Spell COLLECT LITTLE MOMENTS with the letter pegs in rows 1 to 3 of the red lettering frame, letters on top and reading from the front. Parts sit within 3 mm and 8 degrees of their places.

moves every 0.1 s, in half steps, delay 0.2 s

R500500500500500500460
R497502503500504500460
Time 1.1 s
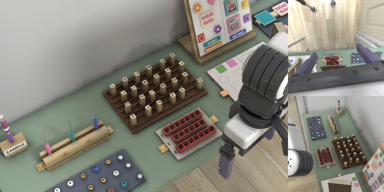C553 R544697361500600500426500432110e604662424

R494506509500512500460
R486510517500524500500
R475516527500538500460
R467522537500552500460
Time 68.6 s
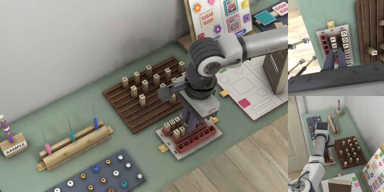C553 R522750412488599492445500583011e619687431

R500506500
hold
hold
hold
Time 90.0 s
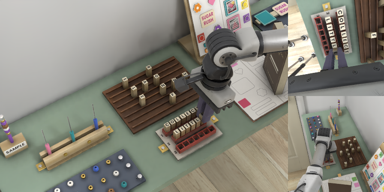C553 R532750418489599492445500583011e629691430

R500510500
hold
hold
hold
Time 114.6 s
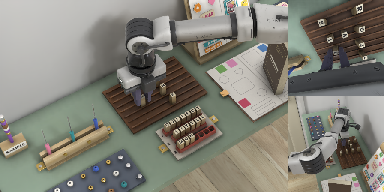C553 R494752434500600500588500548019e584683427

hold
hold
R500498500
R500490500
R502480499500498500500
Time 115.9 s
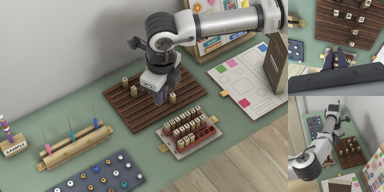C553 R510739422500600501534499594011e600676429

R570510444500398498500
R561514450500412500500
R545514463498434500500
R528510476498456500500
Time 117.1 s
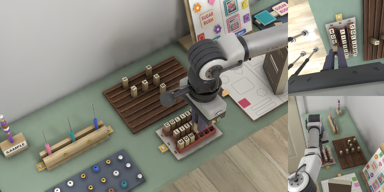C553 R528741407500600500445500584011e615681430

R500526500
R500530500
R500530500
R500524500
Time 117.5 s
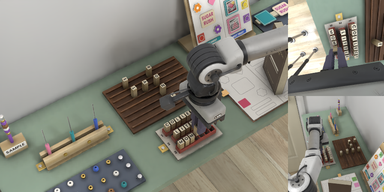C553 R528746407500600500445500584011e615683430

R500520500
R500516500
R500514500
R500510500
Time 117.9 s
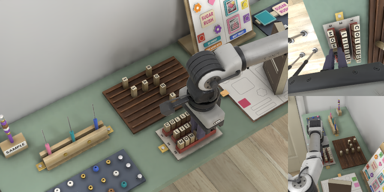C553 R528751407500600500445500584011e615685431

R500506500
hold
hold
R500502500500500500510
R500502500500500500508
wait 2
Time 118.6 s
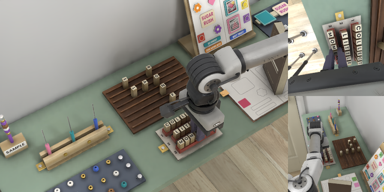C553 R528752407500600500445500584011e615686431

hold
hold
R500494500
R500486500
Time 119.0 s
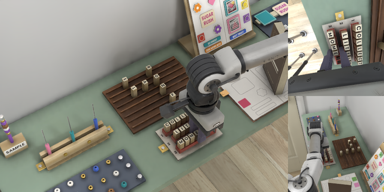C553 R528752407500600500445500584021e615686431

R500474500
R500462500
R496458509
R485462527
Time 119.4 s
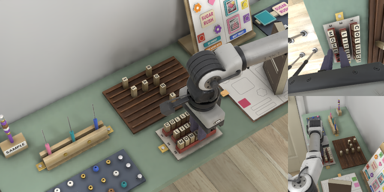C553 R528747407500600500445500584019e615683431

R471474553500498500500
R457486580
R446498598500496500500
R442502610
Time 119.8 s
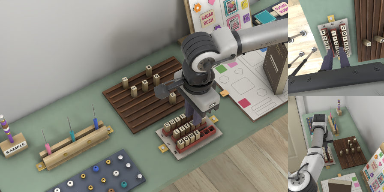C553 R523741417500600500445500583019e612682430

R443506606500498500500
R449510595500498500500
R463514570
R478512540502498500500
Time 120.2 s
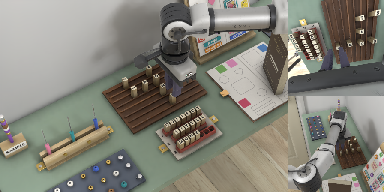C553 R511742438501600499443501582019e601685431

R490508518
hold
hold
hold
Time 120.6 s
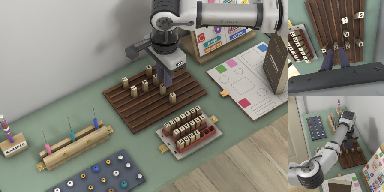C553 R508744444501600500442501582019e597686431

R500510500
R500520500
R500528500
R500530500
R500528498
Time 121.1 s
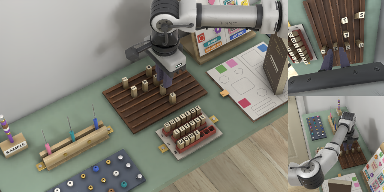C553 R508747444501600500442500582019e598688431

R500520500502500500488
R500510500
R500504500500500500500
hold
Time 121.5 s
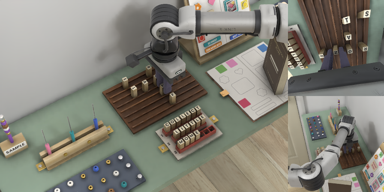C553 R508752444501600501442500582019e598690431

hold
hold
R500498500
R500490500
R500478500
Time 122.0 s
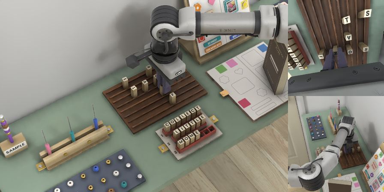C553 R508752444501600500442500582011e598690431

R500464500
R503454497
R510452482
R523458462
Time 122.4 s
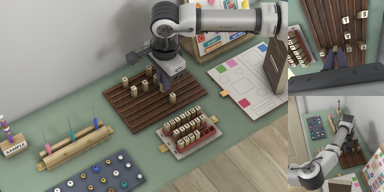C553 R508747444501600500442500582011e598686431

R543470438500502500500e547484501
R559484415
R566496400498504500500
R569502397
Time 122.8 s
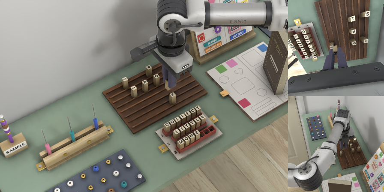C553 R515739434500600501443499582011e607682431

R563508406498504500500
R553512420
R535514448
R517512473
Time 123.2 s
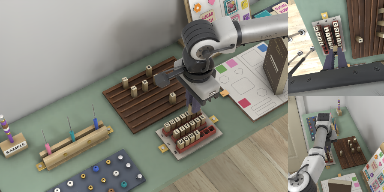C553 R528739414500600500445500583011e618680430

hold
hold
hold
R500508500500500498500
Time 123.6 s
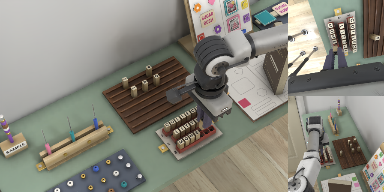C553 R531741409500600500445500584011e620681430

R500518500
R500528500
R500530500
R500528500
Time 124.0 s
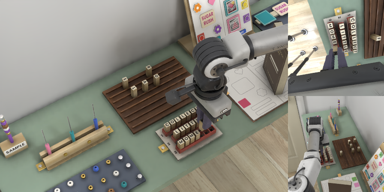C553 R531744409501600500445501584011e619682430

R500524500
R500520500
R500516502
R500514500
